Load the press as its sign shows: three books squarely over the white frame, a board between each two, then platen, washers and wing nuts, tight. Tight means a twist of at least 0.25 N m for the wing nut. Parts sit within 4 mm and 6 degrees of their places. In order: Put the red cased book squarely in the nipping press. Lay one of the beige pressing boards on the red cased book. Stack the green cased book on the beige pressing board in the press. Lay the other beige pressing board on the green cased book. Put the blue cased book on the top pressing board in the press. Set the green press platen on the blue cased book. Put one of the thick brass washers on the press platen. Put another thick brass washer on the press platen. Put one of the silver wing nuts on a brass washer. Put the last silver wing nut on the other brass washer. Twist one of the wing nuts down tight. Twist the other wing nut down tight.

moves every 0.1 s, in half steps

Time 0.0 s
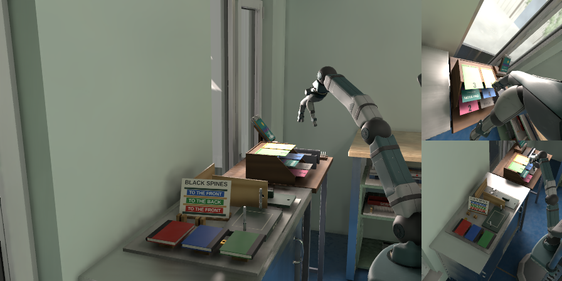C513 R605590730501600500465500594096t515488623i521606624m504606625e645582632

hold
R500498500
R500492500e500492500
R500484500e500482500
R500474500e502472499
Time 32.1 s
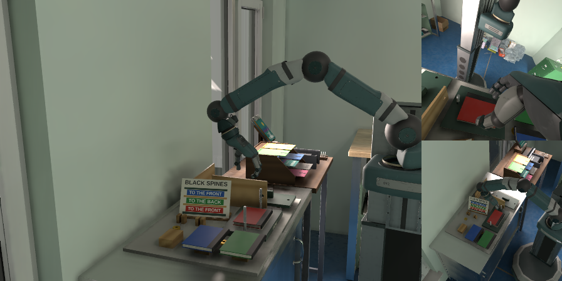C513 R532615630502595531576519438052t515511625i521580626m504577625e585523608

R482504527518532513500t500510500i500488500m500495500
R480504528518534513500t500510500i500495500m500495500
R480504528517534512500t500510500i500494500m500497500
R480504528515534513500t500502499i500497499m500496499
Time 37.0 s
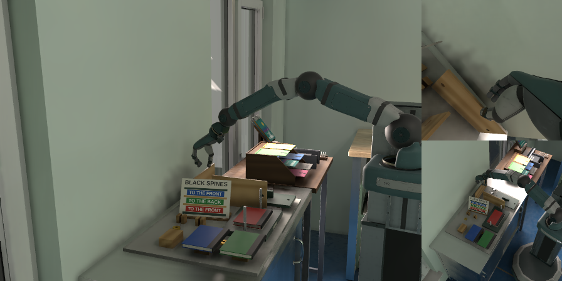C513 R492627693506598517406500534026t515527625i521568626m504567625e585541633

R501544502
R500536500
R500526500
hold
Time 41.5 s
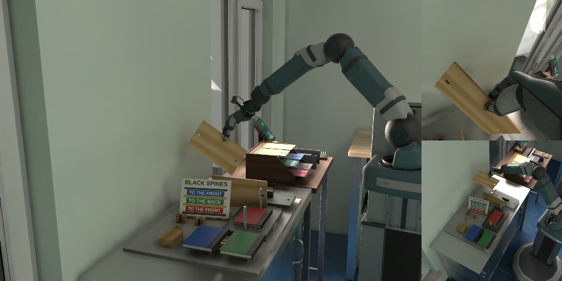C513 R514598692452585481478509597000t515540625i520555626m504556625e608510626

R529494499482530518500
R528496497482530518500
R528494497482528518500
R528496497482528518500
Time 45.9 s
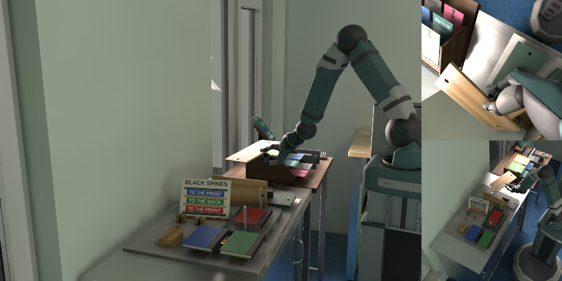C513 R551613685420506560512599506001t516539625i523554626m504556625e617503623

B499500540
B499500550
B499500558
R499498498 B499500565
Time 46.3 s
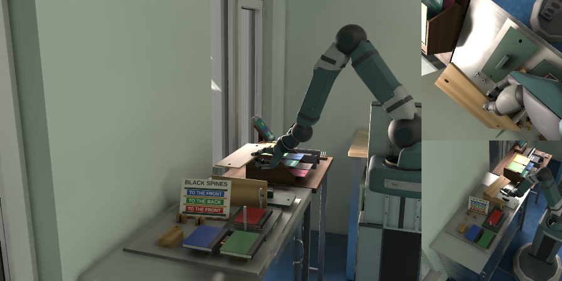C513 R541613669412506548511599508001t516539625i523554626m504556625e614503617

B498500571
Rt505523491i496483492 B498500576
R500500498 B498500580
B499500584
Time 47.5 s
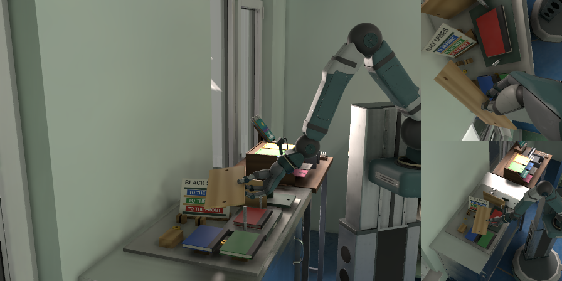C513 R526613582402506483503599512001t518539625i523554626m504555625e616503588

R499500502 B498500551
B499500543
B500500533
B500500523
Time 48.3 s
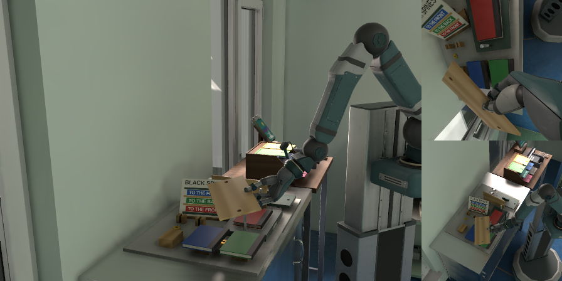C513 R530613567404506472502599513000t517539625i521554626m505555625e619503581

B533499467
R502500496 B544498456
B553497448
B560497443
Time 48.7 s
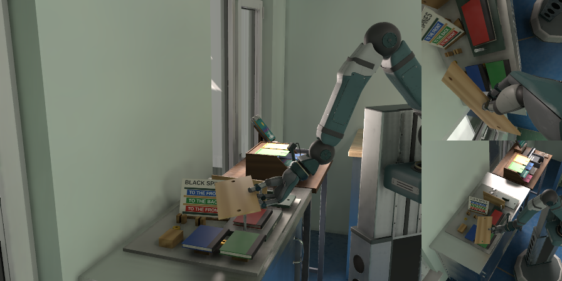C513 R533613566401506485504599513000t517539625i521554626m505555625e623503571

B566496438
Rt499524490 B569496435
B570496433
B569496435
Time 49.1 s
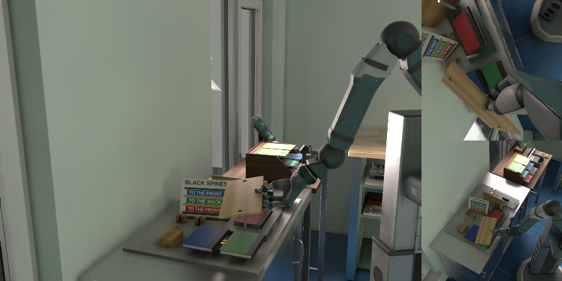C513 R538613563400506503506599512000t517539625i521554626m505555625e627503552

B566496436
B561496441
B555497448
B546498458
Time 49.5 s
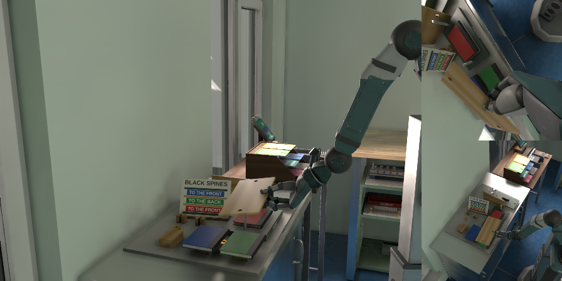C513 R541613561402506520508599511000t517539625i521554626m505555625e627503535

B536498467
B525499476
B513499489
R500500500
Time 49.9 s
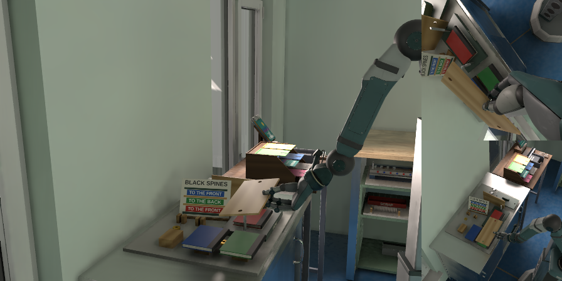C513 R542613559403506525508599510000t517539625i521554626m505555625e626503527

hold
hold
Rt498524490i499484493
R500498498
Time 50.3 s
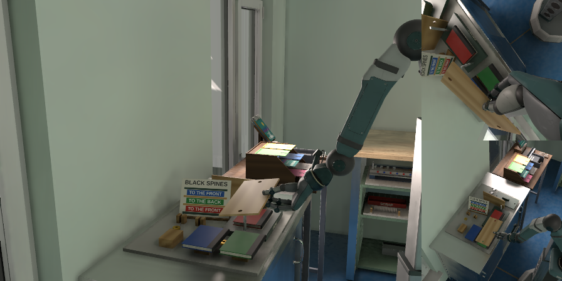C513 R542613559403506525508599510000t516539625i521554626m505555625e626503527

hold
hold
hold
hold
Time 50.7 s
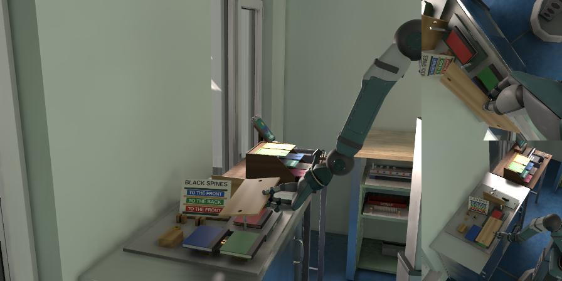C513 R542613560403506525508599510001t516539625i521554626m505555625e627503527

B500500500
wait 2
R500520496
R498544492500498500500
R496572488
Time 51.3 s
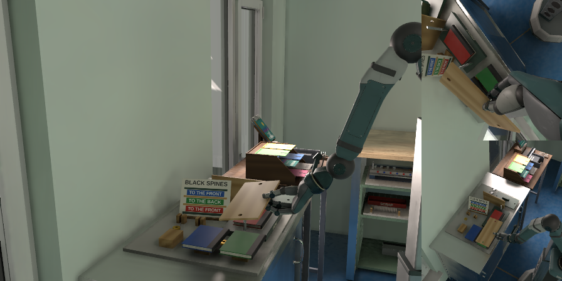C513 R542617559403506525508599510001t516539625i521554626m505555625e623505528

R495590484500496500500
R497600482500496500500
R497594482
R498576488500498500500
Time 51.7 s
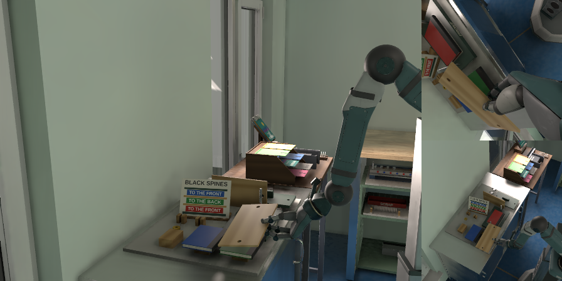C513 R541636556403506522508599510001t516539625i521554626m505555625e609519531

R500552494
R502526498
hold
hold
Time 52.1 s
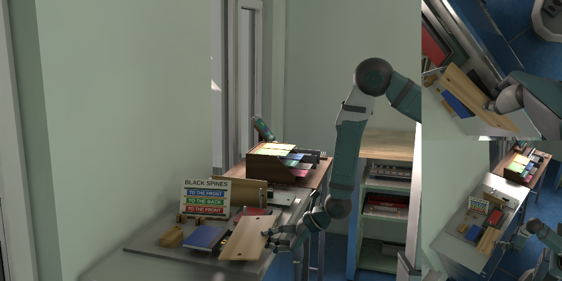C513 R541644555403506522508599510001t516539625i521554626m505555625e605525532

hold
hold
R496514500
R492528498500500502500
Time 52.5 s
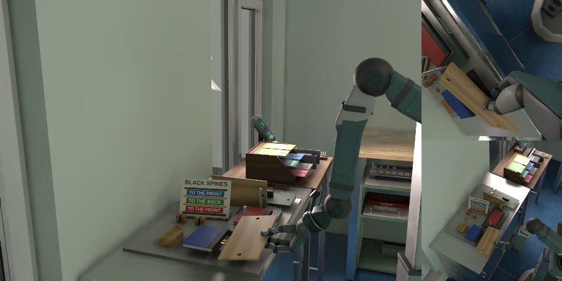C513 R541644555403506522508599510001t516539625i521554626m505555625e604526532

R492534498
R496530500
R500524500
R500518500
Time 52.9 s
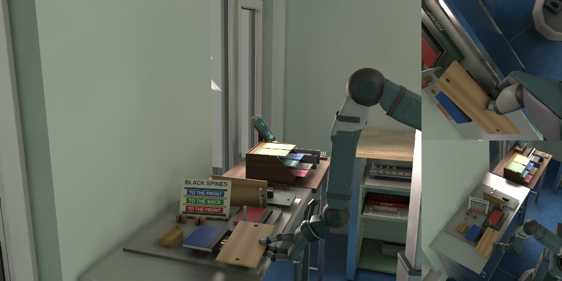C513 R540650555403505522507599510000t516540625i521555626m505555625e601532533

R500512500
hold
hold
hold
Rt498512496i499491497m500498499
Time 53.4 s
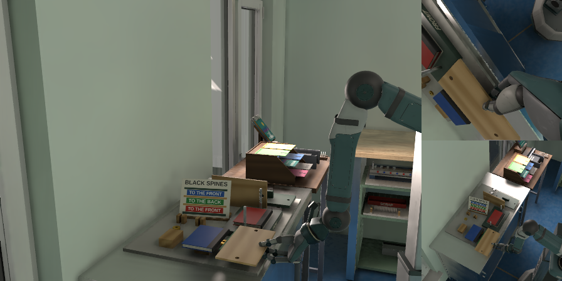C513 R540652555403505522507599510000t516540625i521555626m505555625e600533533

Rt501500500i500499500m500499500
Rt500498500i500502500m500502500
Rt500496500i500504500m500504500
Rt499490499i500512500m500511500
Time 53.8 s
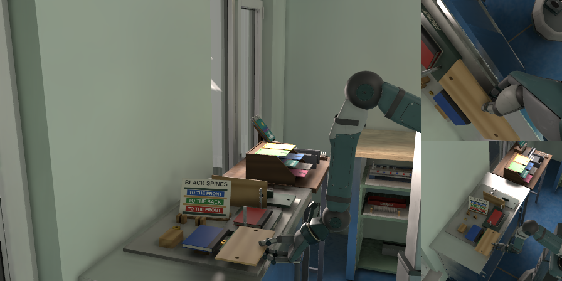C513 R540652555403505522507599510007t517536626i521558626m505557625e600533533

Rt498488498i500510499m500509500
Rt498491499i500506499
Rt499497499i500501499
hold
hold
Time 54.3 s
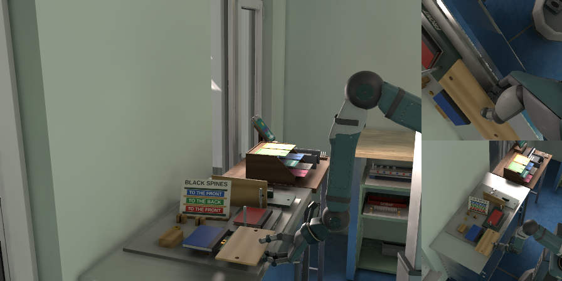C513 R540652555403505522507599510023t515527624i521566625m505565625e600534533

R510500494500498500500t500501500
R525500483
R533494477500498500500
R533484477500498500500
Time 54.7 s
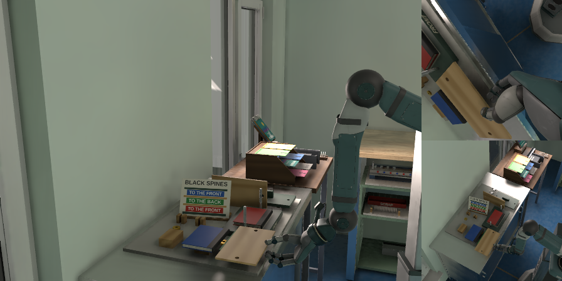C513 R545651552402505521507599510023t515528624i521566625m505565625e600533532

R517478485500498500500
R494482498
R476488507
R472494511
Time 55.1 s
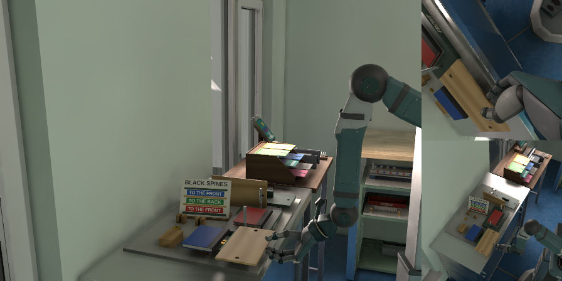C513 R543648551402505520507599510023t515528624i521566625m505565625e602529531

R478498509
R486500507i500499500
R496496502
R506490498
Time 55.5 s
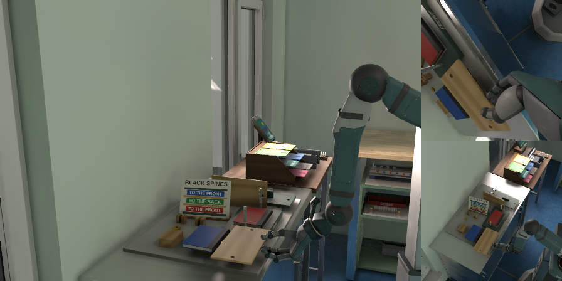C513 R541647552402505520507599510023t515528624i521566626m505565625e602529531

R516474493
R522454491
R524444491
R520450491
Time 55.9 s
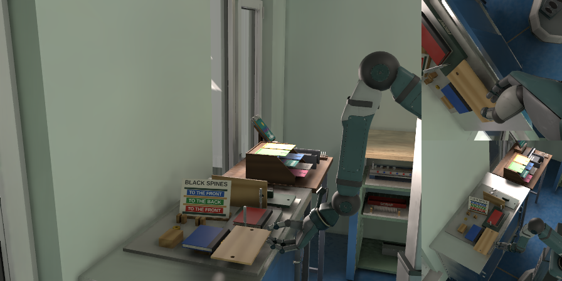C513 R545638551402505520508599510022t515528624i521565625m505565625e607521530

R512466494
R504484498
hold
hold
hold
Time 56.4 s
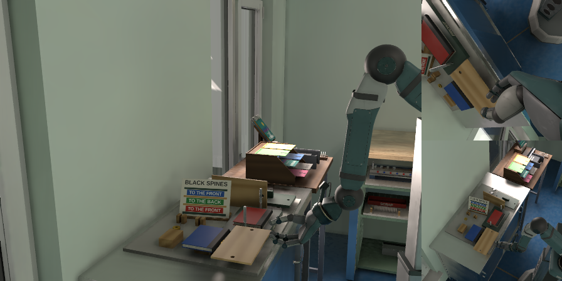C513 R546635550402505520507599510022t515528624i521565625m505565625e610517529

hold
R500480500t500488500i500513500m500513500
R500458500502498500500t500476500i500525500m500523500
R498450502510492496500t500466500i500534500m500530501
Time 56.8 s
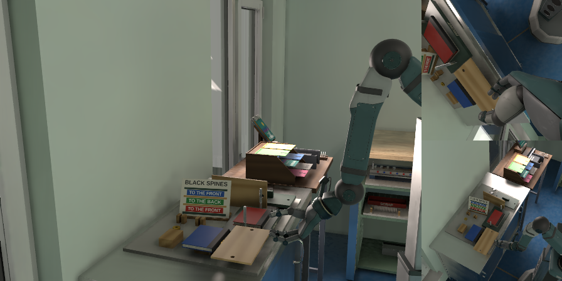C513 R546630550402505519508599511053t515514625i521582626m505581626e613514528

R494458506520484491500t500465496i500537494m500535497
R490478508526480489500t500470493i500531490m500529494
R488494508528478489500t499480492
R490502508530476489500t498488493m500513493
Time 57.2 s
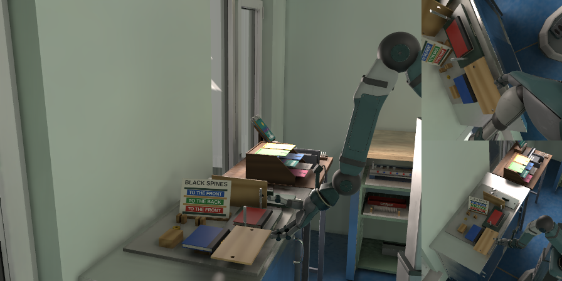C513 R544626551401511506512594530096t515479618i521617617m504613621e617510528

R490502508530476487500m500507496
R490504510530476487500t501497498
R488504510528476487500
R488504508528476487500
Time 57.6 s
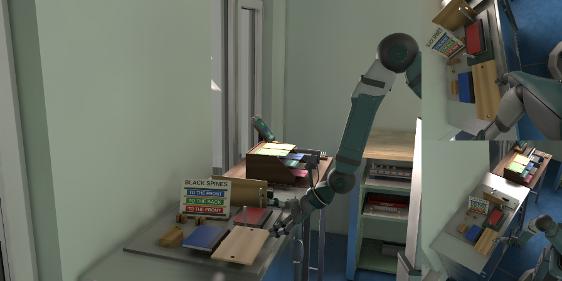C513 R542627553402520492513585551096t515475615i521619616m504619617e617511529

R488502508528476487500
R490502508528476487500
R490502508528476487500
R488502508528474487500
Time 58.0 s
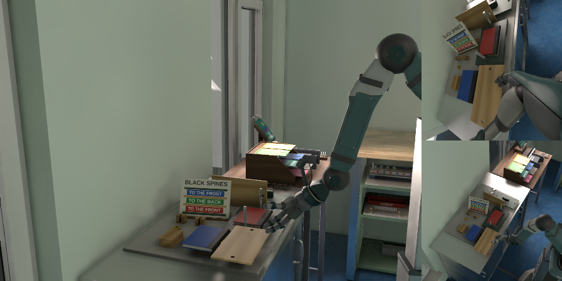C513 R540628554407532480510572569096t516475615i521619616m504619617e617511530

R488502506528474487500
R488502506526474487500
R488502506526474487500
R488502508526474487500
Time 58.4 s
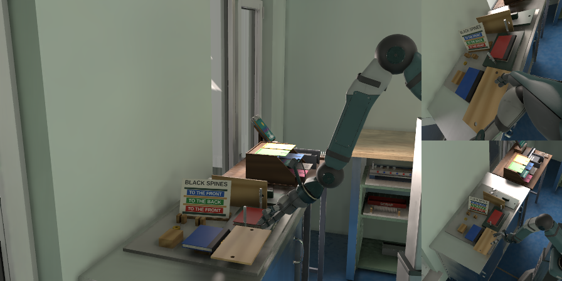C513 R538629555416545470501557582096t516475615i521619616m504619617e617511531

R486502509526474487500
R488502506526474487500
R488500506526472487500
R488502506526472487500
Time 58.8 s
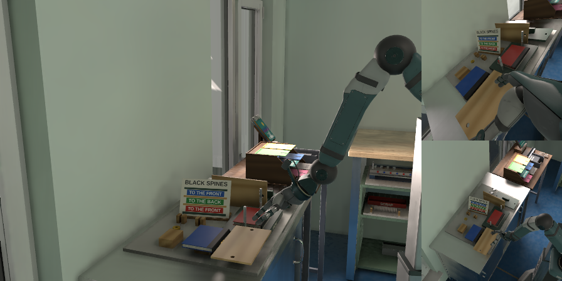C513 R536630556427559465489541591096t516475615i521619616m504619617e617512532

R486502507524472487500
R486502505524472487500
R486502505524472487500
R488502504524472487500
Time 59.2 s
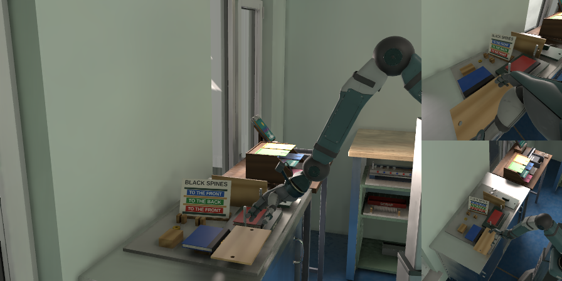C513 R533631557441571463474527593096t516475615i521619616m504619617e616512533

R488502506524472487500
R488502504524472487500
R486502505524470487500
R486502503524470487500
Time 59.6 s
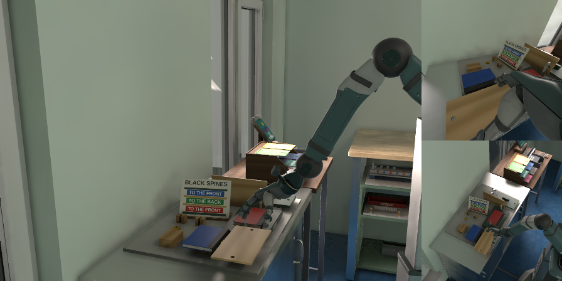C513 R531632558456582465456515589096t516475615i521619616m504619617e616513533

R488502502522470487500
R486502505522470487500
R486502505522470487500
R488504502522470489500
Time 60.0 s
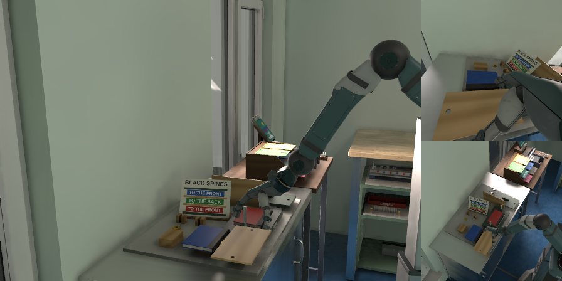C513 R529633559471591471439506579096t516475615i521619616m504619617e614515534

R488504502522470489500
R488504502522470489500
R486502503522470489500
R488504502522470489500
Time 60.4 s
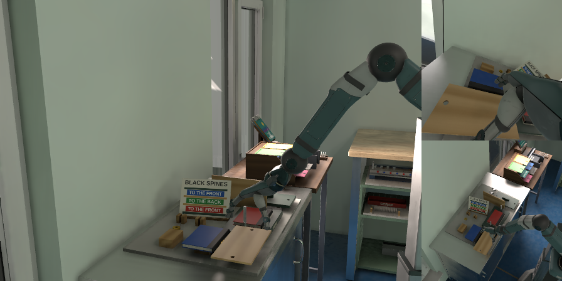C513 R527634560483597480424500565096t516475615i521619616m504619617e613516534

R488504502522468489500
R488504502522468487500
R488502502522470489500
R490502500520472489500
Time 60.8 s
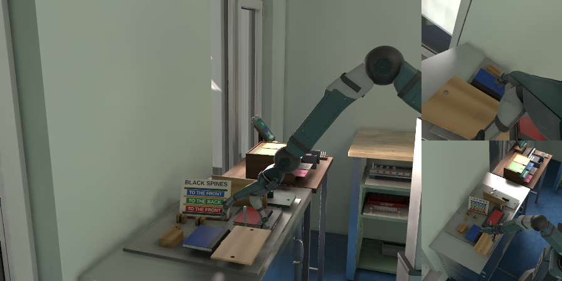C513 R525635561494600493411498546096t516475615i521619616m504619617e611518534

R490506500518474491500
R494518500512482494500
R496528500506490496500
R498520500
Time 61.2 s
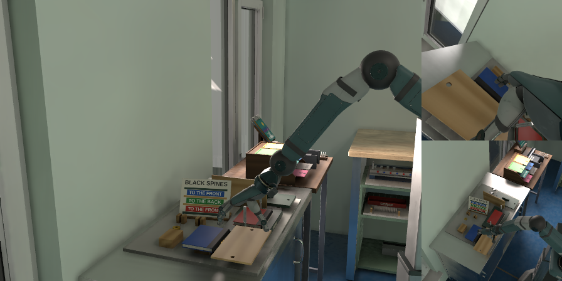C513 R524639561500600500406500535096t516475615i521619616m504619617e609521534

hold
R500500500500500502500
hold
hold
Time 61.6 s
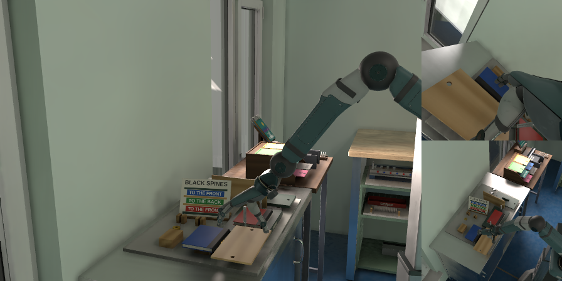C513 R524640561499600500406499535096t516475615i521619616m504619617e608522534

hold
R502518498
R504538498
R504550498
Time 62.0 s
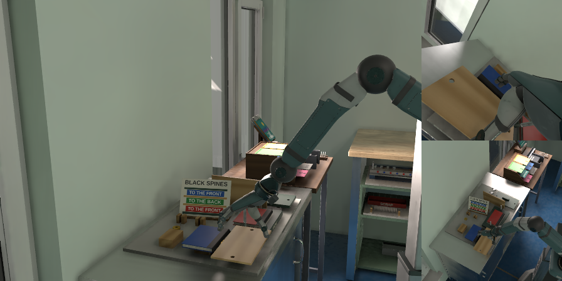C513 R525644561499600500406499535096t516475615i521619616m504619617e607524534

R502548500
R500538500
R500526500502500502500
R500514500
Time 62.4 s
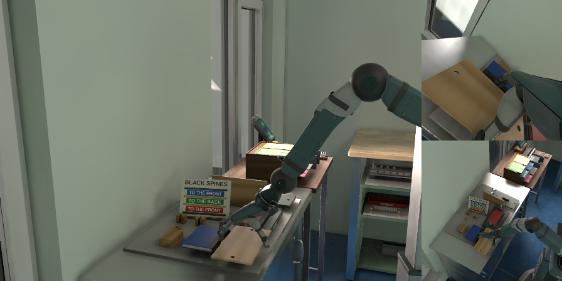C513 R525652561498600500406498535096t516475615i521619616m504619617e604529536

hold
R500500500500500500500
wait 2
Rt500504503i500494504m500496504
Rt500505503m500496503
Ri500494504m500495504
